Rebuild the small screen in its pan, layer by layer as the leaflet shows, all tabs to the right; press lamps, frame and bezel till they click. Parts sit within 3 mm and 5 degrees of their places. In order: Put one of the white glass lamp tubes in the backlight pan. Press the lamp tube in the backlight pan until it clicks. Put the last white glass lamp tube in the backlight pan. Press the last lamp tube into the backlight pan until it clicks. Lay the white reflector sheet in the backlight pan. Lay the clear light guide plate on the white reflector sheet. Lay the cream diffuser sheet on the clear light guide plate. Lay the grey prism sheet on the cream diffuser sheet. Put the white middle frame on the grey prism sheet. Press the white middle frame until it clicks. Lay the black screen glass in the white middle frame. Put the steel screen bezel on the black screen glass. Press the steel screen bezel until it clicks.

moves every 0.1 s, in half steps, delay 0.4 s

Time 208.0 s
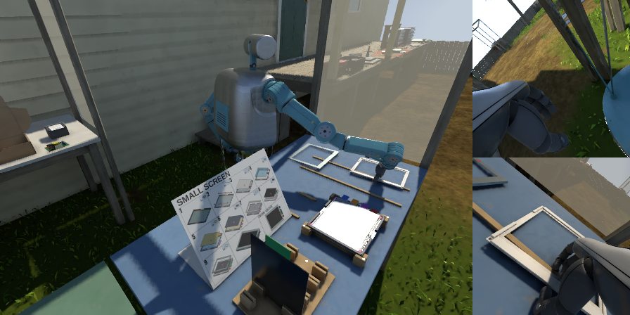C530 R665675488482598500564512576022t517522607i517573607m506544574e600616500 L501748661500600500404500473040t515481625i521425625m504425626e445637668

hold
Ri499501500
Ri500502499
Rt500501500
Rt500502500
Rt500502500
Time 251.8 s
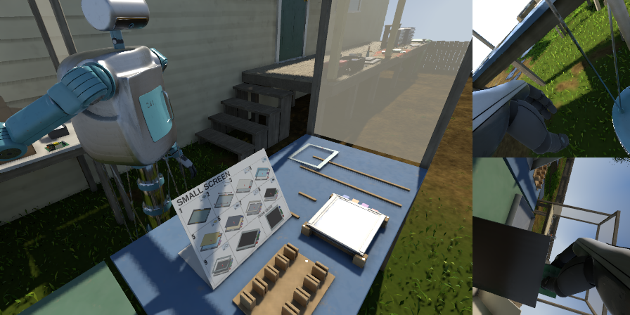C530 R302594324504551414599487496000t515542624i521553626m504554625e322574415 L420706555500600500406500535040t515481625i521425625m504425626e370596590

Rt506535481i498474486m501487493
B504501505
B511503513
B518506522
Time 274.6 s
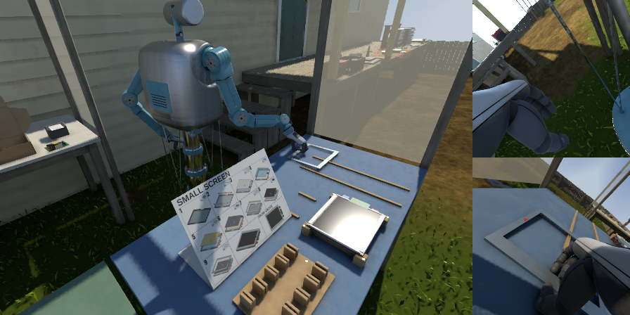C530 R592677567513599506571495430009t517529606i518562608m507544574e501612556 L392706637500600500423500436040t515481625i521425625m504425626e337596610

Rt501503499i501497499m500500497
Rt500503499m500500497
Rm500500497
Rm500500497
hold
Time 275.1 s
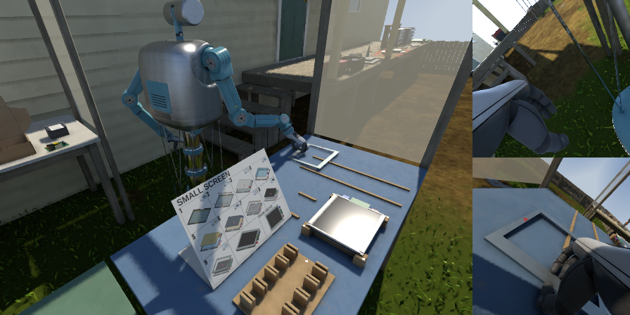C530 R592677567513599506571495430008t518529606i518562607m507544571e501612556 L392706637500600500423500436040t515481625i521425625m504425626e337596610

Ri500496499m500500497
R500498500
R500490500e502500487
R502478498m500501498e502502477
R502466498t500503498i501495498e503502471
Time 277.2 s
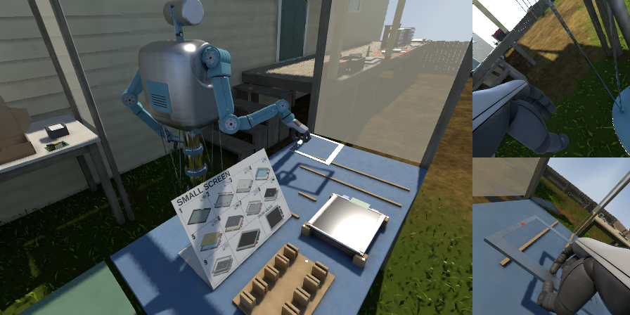C530 R582643531511599509579496439007t518532606i518562609m507545564e487608516 L392706637500600500423500436040t515481625i521425625m504425626e337596610

R474462403500492500500
R472464401500492502500
R472462401500492502500
R474462403500492500500
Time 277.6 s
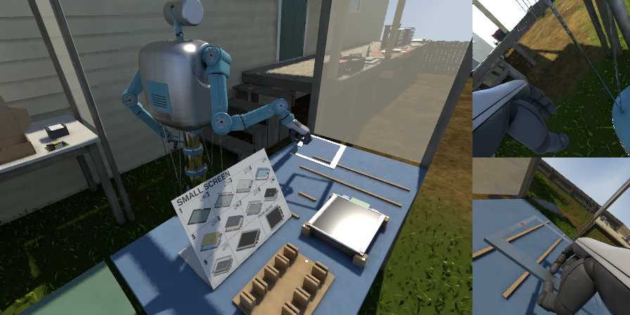C530 R576635510510599510583497444007t518532606i518562609m507545564e479600502 L392706637500600500423500436040t515481625i521425625m504425626e337596610

R474462403500490500500
R474462403498490500500e481462471
R474462403498492500500e491478485
R472462403500492500500e503492493
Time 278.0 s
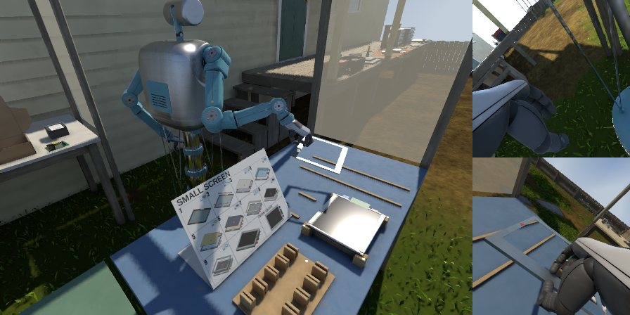C530 R571627489508599511586499450007t518532605i518562609m507545564e472590492 L392706637500600500423500436040t515481625i521425625m504425626e337596610

R472462403500492500500e508486488
R472464403500492500500e516482485
R474462401500492500500e528482485
R475464405500492502500e531474480
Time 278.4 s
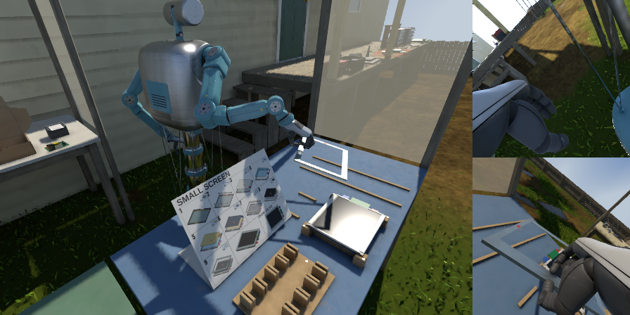C530 R565618468507599512590499456006t518532605i518562609m507545564e470584488 L392706637500600500423500436040t515481625i521425625m504425626e337596610

R478470421498492502500e529472481
R483476440498494500500e530482486
R490486467e521494494
hold
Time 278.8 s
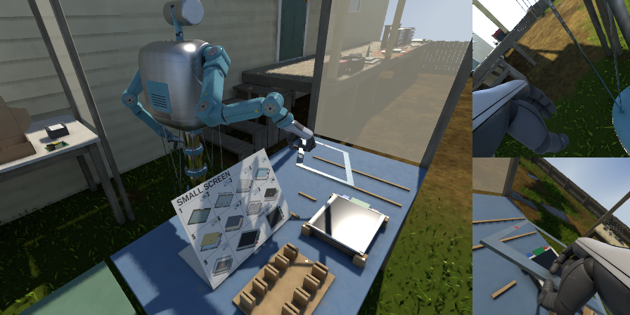C530 R560610447506599513592499462006t518532605i518561608m507545564e475579484 L392706637500600500423500436040t515481625i521425625m504425626e337596610

hold
hold
R500500500 B502499499
B508496495
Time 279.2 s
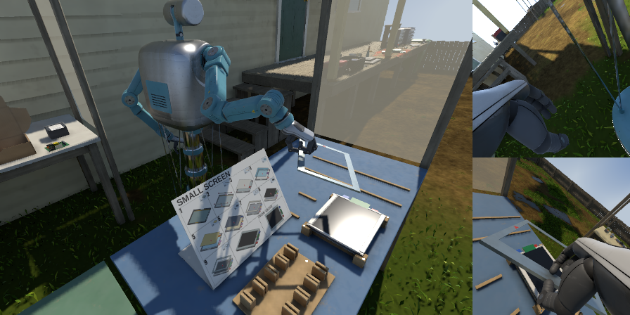C530 R556606436505599513594500465006t518532605i518561608m507545564e479577482 L392706637500600500423500436040t515481625i521425625m504425626e337596610

B517493489
B526489483
B534486479
B541483474
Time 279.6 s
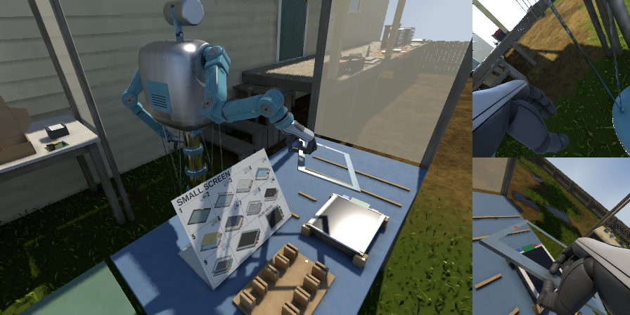C530 R556606436505599513594500465005t518532605i518560608m507545564e480577483 L393706638500600500423500436040t515481625i521425625m504425626e339596611

B547480470
Rt500502500 B551477467
B555475464
B558474462
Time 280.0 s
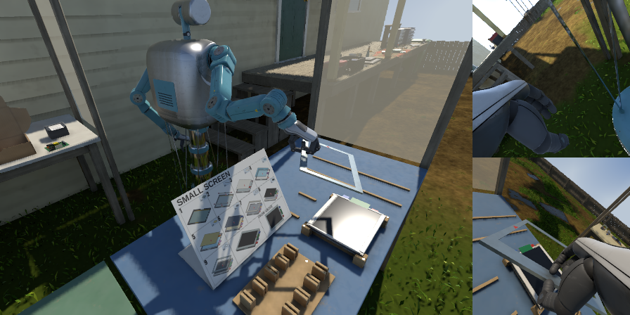C530 R560606436506599513591500459005t518532605i518560608m507545564e488577487 L408706646500600500419500441040t515481625i521425625m504425626e355596625

B560473461
B561473461
Rt500502500i500495499 B560474462
B557475463
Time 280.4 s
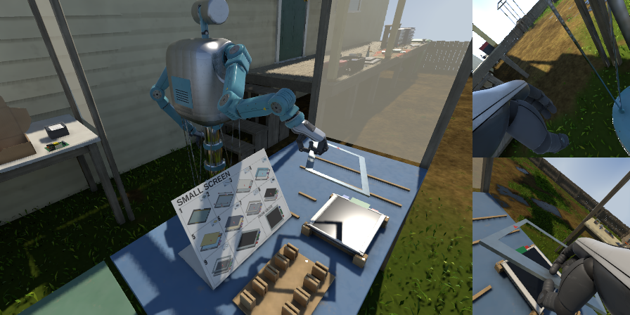C530 R567606434507599512586500450004t518533605i518560608m507545564e501577493 L439706660500600500414500450040t515481625i521425625m504425626e384596645

B553476465
B549478468
B544481472
B537484476
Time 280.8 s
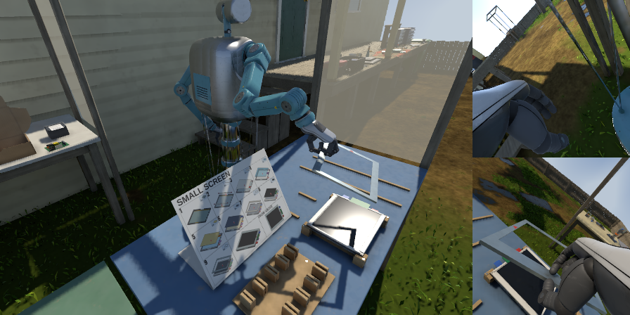C530 R576606432509599511580500440004t518533606i518559608m507545564e516577498 L475706671500600500408500461040t515481625i521425625m504425626e419596663

B530487481
B522491486
B514495491
hold
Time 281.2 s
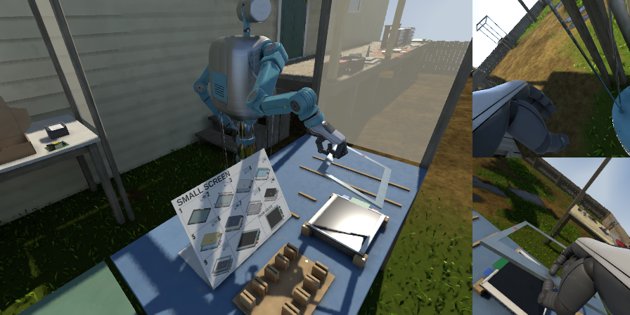C530 R582606429510599510574500432004t518533606i518559609m507545564e528577501 L505706677500600500405500470040t515481625i521425625m504425626e446596673

hold
hold
hold
hold
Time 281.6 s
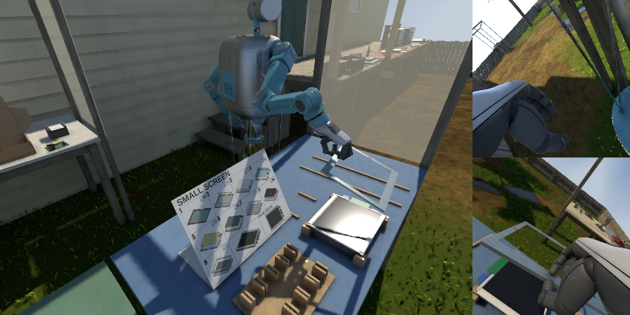C530 R584606428510599510571500429004t518533606i518559609m507545564e532577501 L517706678500600500404500473040t515481625i521425625m504425626e455596676

hold
R498506500e498504500 L498506500e499506494
R498516500e496512501 L498518500e500518488
R500530500e496524501 L500530498e499530486
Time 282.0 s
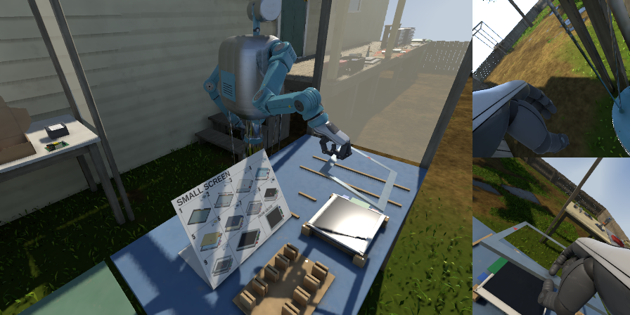C530 R583606428510599510571500429004t518533606i518559609m507545564e532577501 L516706678500600500404500473040t515481625i521425625m504425626e455596676

R502540500e498532500 L500540500e502540489
R500548500e498538502 L500550500e508546499
R500550500e501540504 L500554500e512546508
R500546500e500538502 L500548500e508542511
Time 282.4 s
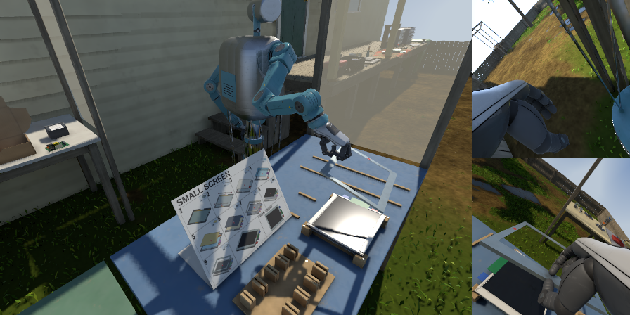C530 R583609428510599509571500429004t518533606i518559609m507545564e531580502 L516708678500600500404500473040t515481625i521425625m504425626e455600674

R500542500e500536502 L498542500e503540508
R500540500e500536502 L498540500e501538508
R500540500e502538502 L500542500e504540509
R500542500e503538504 L502542500e506540511
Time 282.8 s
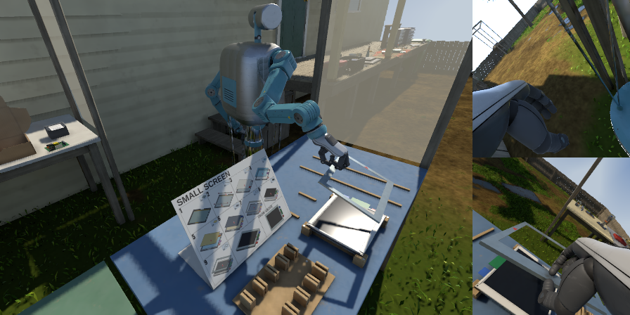C530 R584619428510599510571500429004t518533606i518559609m507545564e532588502 L516719678500600500404500473040t515481625i521425625m504425626e457610675

R500538500e502536502 L500540500e504538511
R500538502e502536502 L500540500e502538512
R500542500e503538504 L500542500e504540511
R500544500e505538503 L500544500e506540513
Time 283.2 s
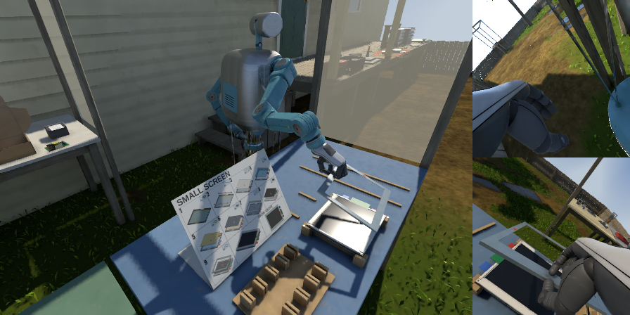C530 R583628428510599510571500429003t518533606i518559609m507545564e532596502 L516728678500600500404500473040t515481625i521425625m504425626e458618677

R500540500e505536503 L500542500e506540513
R500542500e505536503 L500542500e507540515
R500542500e505536503 L500540500e507540517
R500536500t500504499i501495497e503532504 L500536502e503536516
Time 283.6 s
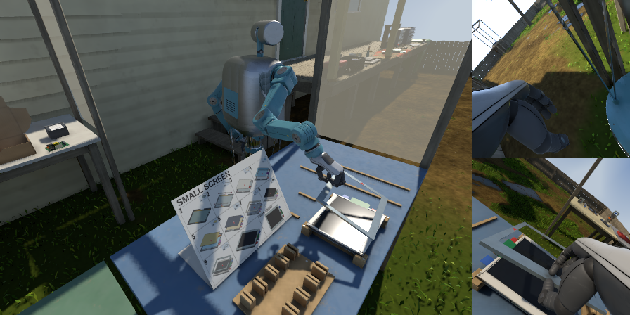C530 R584637428510599510571500429003t518533606i518558609m507545564e533604503 L516737678500600500404500473040t515481625i521425625m504425626e459627680

R498524500e502524502 L502524502e498526513
Le500514510
R500502500 L500502500
L500502500
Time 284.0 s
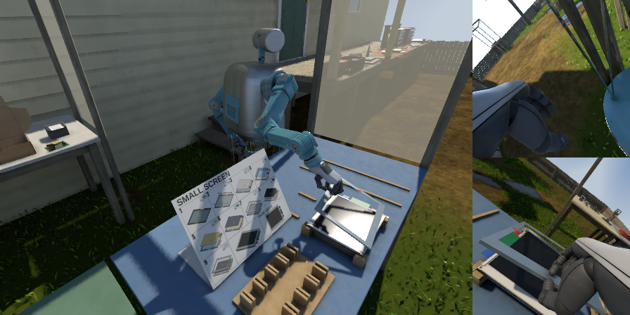C530 R584646428510599510571500430002t518534606i518557608m507545564e534611504 L516746678500600500404500473040t515481625i521425625m504425626e460635683

hold
hold
R496512503495500495500
R495522505490500492500
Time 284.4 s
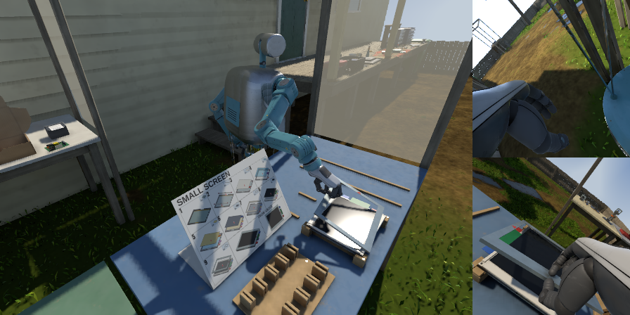C530 R583648428510599510571500429001t518534606i519556608m507545564e534613504 L516748678500600500404500473040t515481625i521425625m504425626e460637684

R493526507490500490500
R494526509490502488500
R496526509488502488500
R497526509488502490500i500498500
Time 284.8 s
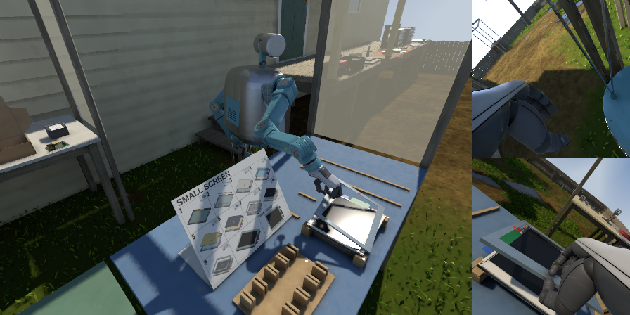C530 R583650428512599507571497429001t517534606i519556608m507545564e532616506 L516748678500600500404500473040t515481625i521425625m504425626e460637684

R497524509490502492500
R497524509490502492500t500502502i500498502m500499510
R499520508493504493500t500503501
R499514506493508495500t500503501
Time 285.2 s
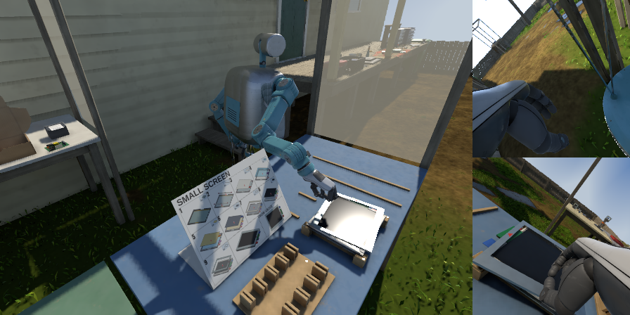C530 R582655429520598499569485430000t518537605i519553606m507545564e530623512 L516748678500600500404500473040t515481625i521425625m504425626e460637684

R497508505495510497500t500504500
Rt500501499i500498498
Rt500503498i501496497m500500497
Rt500501498i501497498m500500498
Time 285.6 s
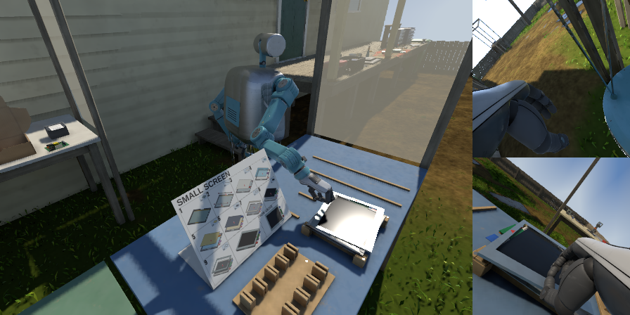C530 R582660431525596492566477429000t518539606i519552608m507543573e530629518 L516748678500600500404500473040t515481625i521425625m504425626e460637684

R502500498503496504500t500499500i500501500m500500498
R503498495508490509500t499491501i498510501m499500501
R505498493512486510500t499484501i497519501m499500502
R504498491512486512500t499486500i497518500
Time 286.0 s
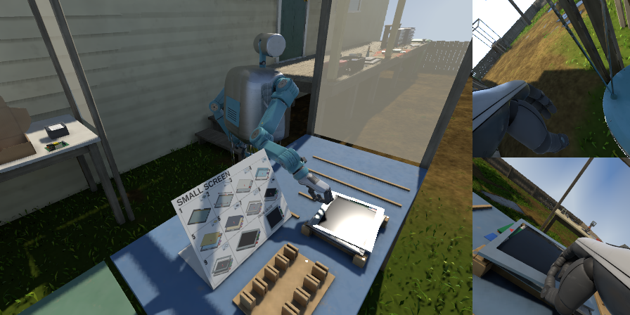C530 R582660431526596490563475427000t518540606i519551607m507544572e529630519 L516748678500600500404500473040t515481625i521425625m504425626e460637684

R504498491513486514500t500489501i499512499m500500502
R504498491513484514500t500494500
R504498491513484514500t500497500
R505498493512488512500
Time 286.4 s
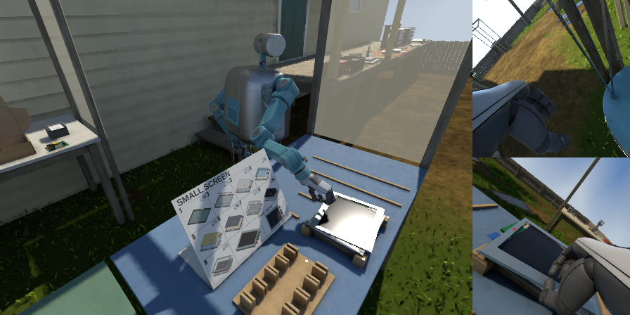C530 R583660430521598497570483431010t517529607i517565608m506544573e531624513 L516748678500600500404500473040t515481625i521425625m504425626e460637684

R503498495507492507500
hold
R500500500
hold
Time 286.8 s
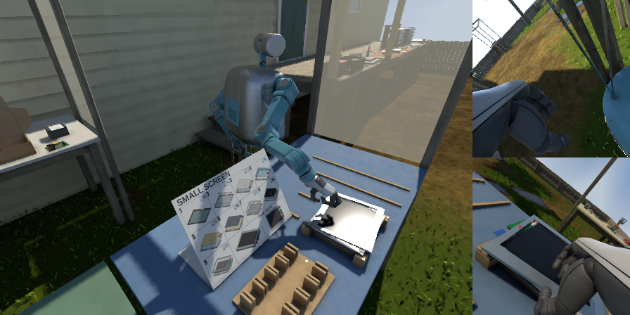C530 R583660429511599508578497438022t517521607i517572607m506544574e536617505 L516748678500600500404500473040t515481625i521425625m504425626e460637684

hold
hold
R500508500
R500520500
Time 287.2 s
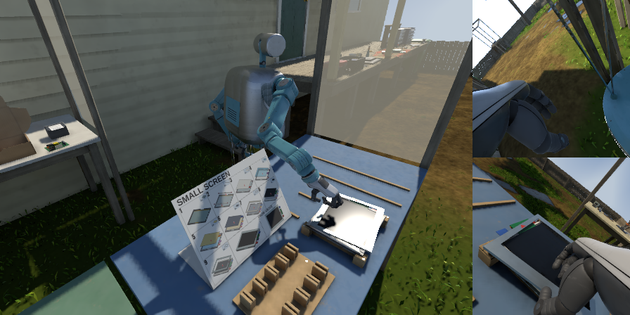C530 R583660429509599511580499440022t517521607i517572607m506544574e537616504 L516748678500600500404500473040t515481625i521425625m504425626e460637684

R500528500
R500528500
R500520500
R500508500
hold
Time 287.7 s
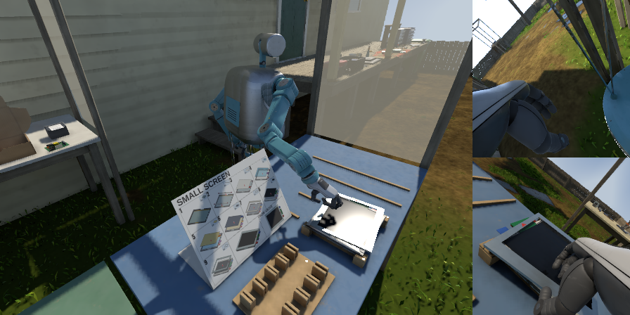C530 R583663429509599511580499440022t517521607i517572607m506544574e538617504 L516748678500600500404500473040t515481625i521425625m504425626e460637684

Rt500501500i500499501
Rt501505500i500495501
Ri500495500
Ri501495500
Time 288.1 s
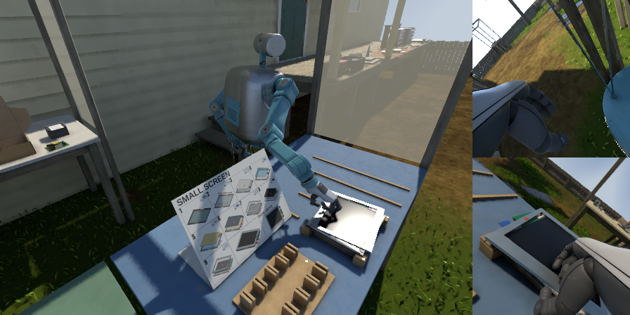C530 R583666429509599511580499440022t517521607i517572607m506544574e539618504 L516748678500600500404500473040t515481625i521425625m504425626e460637684

Ri501495500
Rt500501500i501495500
Rt500502500i500495500
Rt500503500i500495500
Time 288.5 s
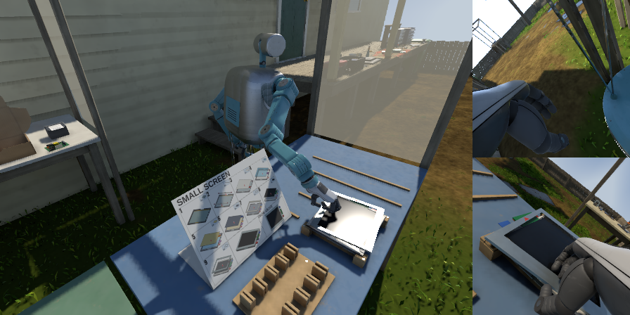C530 R583666429509599511580499440015t517526607i517568608m506544574e539618504 L516748678500600500404500473040t515481625i521425625m504425626e460637684

Rt500504500i500495500
Rt500500499i500499499
Rt500501499i501497498m500500499
Rt500504498i501495497m500500497
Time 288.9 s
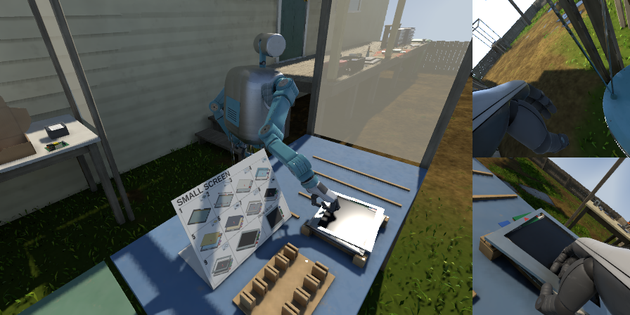C530 R583666429509599511580499440010t517528607i518562609m506544574e539618504 L516748678500600500404500473040t515481625i521425625m504425626e460637684

Rt500505498
Rt501506498i501494498m500500497
Rm500500497
Ri501493497m500500497
Rm500500497
hold
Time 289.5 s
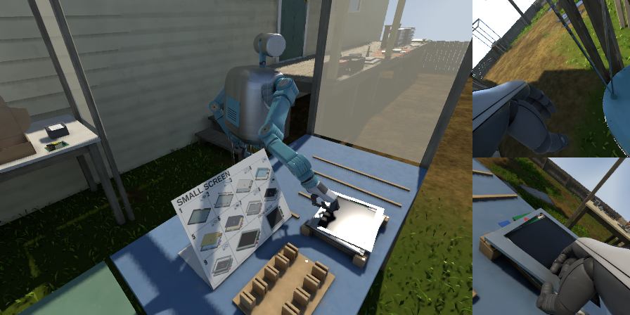C530 R583666429509599511580499440008t517529607i518561608m506544572e539618504 L516748678500600500404500473040t515481625i521425625m504425626e460637684

Rt500505497m500500497
R500498500
R500494500m500500497
R500488500
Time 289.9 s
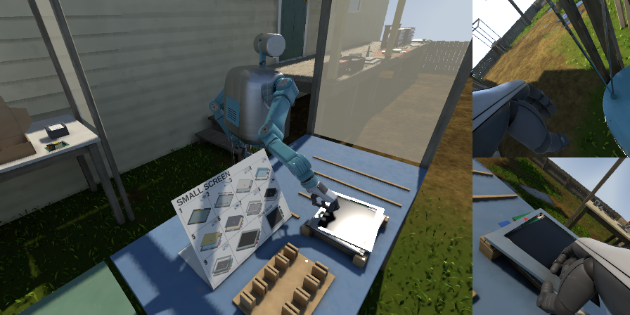C530 R583666429509599511580499440008t518530607i518561608m506544568e538618504 L516748678500600500404500473040t515481625i521425625m504425626e460637684

R500482500
R500476500498500498500m500501498
R500472502495500497500
R498472502495500495500
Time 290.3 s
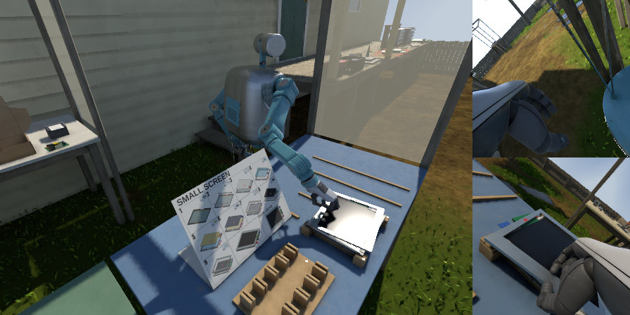C530 R583664429509599510580499440007t518530607i518560607m506544565e538618504 L516748678500600500404500473040t515481625i521425625m504425626e460637684

R500474500497502494500
R502482498499506496500
R504492497500512498500
R504498497500516500500
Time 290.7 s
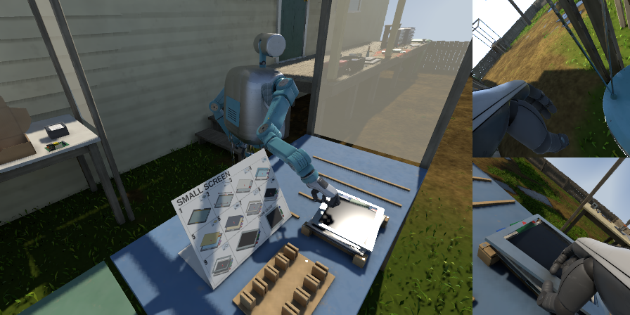C530 R583659429511599508580496440007t518531606i518561609m506545563e536617505 L516748678500600500404500473040t515481625i521425625m504425626e460637684

R504500497500516500500
R504500497500510498500
hold
hold
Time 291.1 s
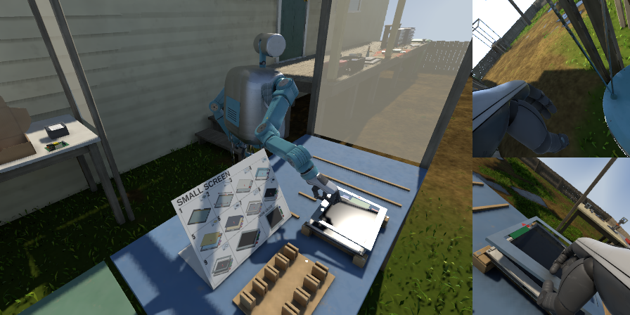C530 R584657428513599507575495434006t518532606i518561609m506545563e534617506 L516748678500600500404500473040t515481625i521425625m504425626e460637684

R498508502500502500500
R496518503t500502499i501494497
R498520502
R498520502500500498500t500501499
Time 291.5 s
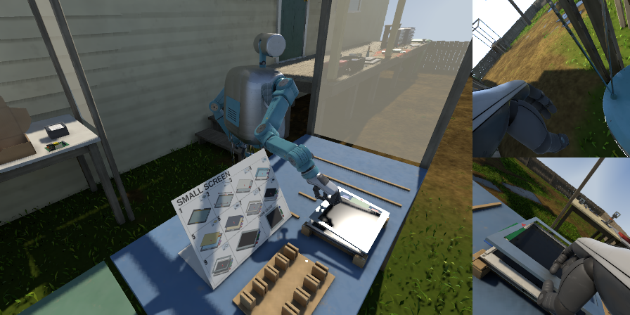C530 R584657428514599506572494430006t518532606i518561609m506545563e534618506 L516748678500600500404500473040t515481625i521425625m504425626e460637684

R497522505497500496500i501495497
R495522505495500495500
R497518505
R496514503498500498500t500501499m500500501
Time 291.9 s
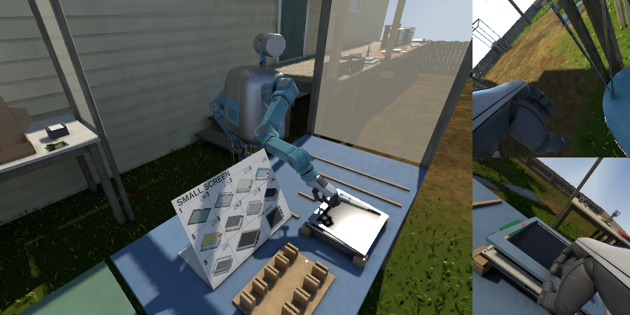C530 R584661429514599506571494430006t518532606i518561609m506545563e534620508 L516748678500600500404500473040t515481625i521425625m504425626e460637684

R498510500498500498500
R498508500498500498500t500501500i501496498
R500506502t499499500i500500499m500499503
R500502502t499494500i499507500m500499507
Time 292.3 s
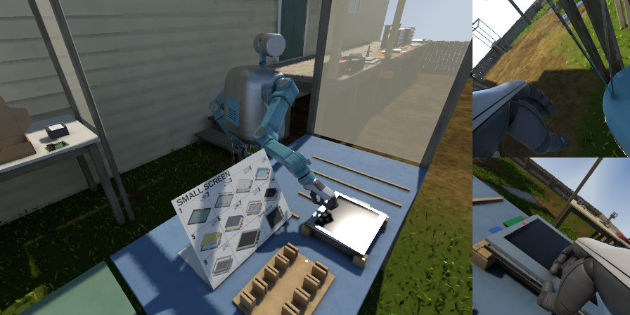C530 R583665429517599504571491430007t518531606i518561608m506545563e534623510 L516748678500600500404500473040t515481625i521425625m504425626e460637684

Rt499493499i499511500m500499508
Rt499492500i498511500m500499507
Ri499508499m500500505
Ri500503500
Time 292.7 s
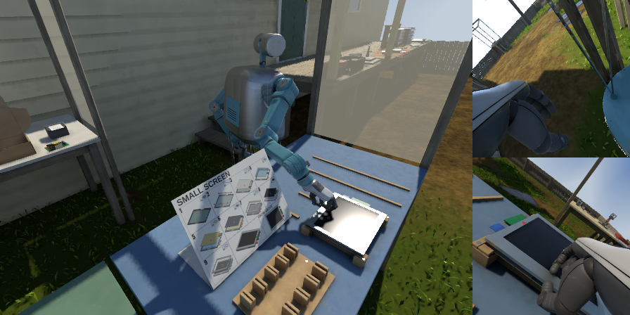C530 R583666430517598503571490430008t517530606i518562608m506544566e534624511 L516748678500600500404500473040t515481625i521425625m504425626e460637684

Rt500499500
R500498500i500499500
R500490500
R500480500
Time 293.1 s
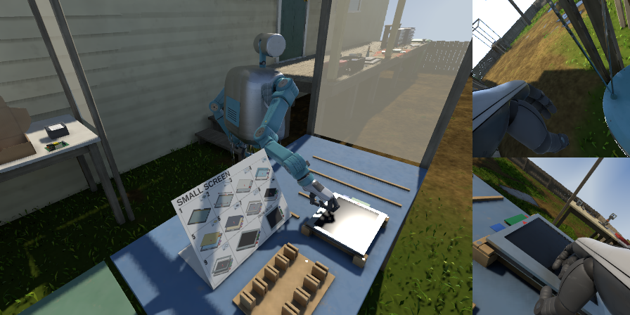C530 R583666430517598503571490430022t516522606i517573607m506543574e533624511 L516748678500600500404500473040t515481625i521425625m504425626e460637684

R503472495
R510468490498500502500
R530472474497500509500
R549480459496500513500
R558488449497500515500
